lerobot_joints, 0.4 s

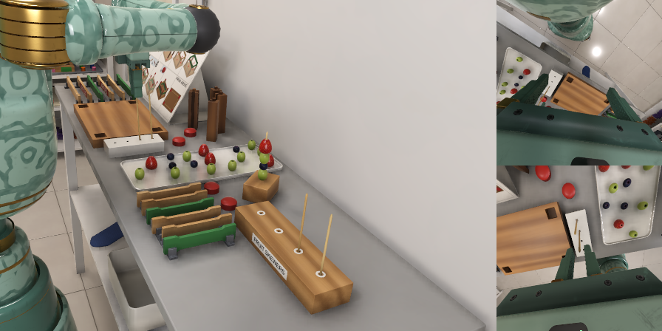R joints 93 9 -90 95 121 -111 -38, 422 23 167, 3 -2 -100, -33 -94 0, 20. L joints 124 41 -92 143 147 -100 131, 255 138 282, 0 0 -100, 0 100 0, 110. Torso joints 364. Base. Camera -282 -969 548, 69 58 -43, 67 -74 8
{"right_j1.pos": 92.5, "right_j2.pos": 8.7, "right_j3.pos": -89.7, "right_j4.pos": 95.2, "right_j5.pos": 120.7, "right_j6.pos": -110.7, "right_j7.pos": -38.1, "right_grip.pos": 18, "left_j1.pos": 123.7, "left_j2.pos": 41.3, "left_j3.pos": -92.1, "left_j4.pos": 143.5, "left_j5.pos": 146.7, "left_j6.pos": -100.1, "left_j7.pos": 131.1, "left_grip.pos": 100, "t1.pos": 364.3, "forward.pos": 0.0, "left.pos": 0.0, "turn_left.pos": 0.0}

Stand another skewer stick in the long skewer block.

{"right_j1.pos": 86.4, "right_j2.pos": 8.4, "right_j3.pos": -91.1, "right_j4.pos": 94.3, "right_j5.pos": 112.8, "right_j6.pos": -108.8, "right_j7.pos": -39.3, "right_grip.pos": 18, "left_j1.pos": 123.6, "left_j2.pos": 41.3, "left_j3.pos": -92.1, "left_j4.pos": 143.5, "left_j5.pos": 146.6, "left_j6.pos": -100.1, "left_j7.pos": 131.1, "left_grip.pos": 100, "t1.pos": 364.7, "forward.pos": -0.1, "left.pos": 0.1, "turn_left.pos": 0.0}
